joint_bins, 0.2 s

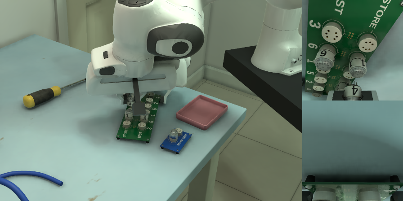R joints -55 59 61 127 -80 24 3, 597 -194 17, 24 37 -90, -85 53 0, 80. L joints 42 54 -7 69 25 54 -79, 658 -137 58, -7 -26 -96, 98 -21 -2, 17. Camera 980 659 595, -36 -77 -53, -92 40 4

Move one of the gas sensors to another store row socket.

123 129 129 131 125 128 128 198 129 132 129 124 128 129 130 0
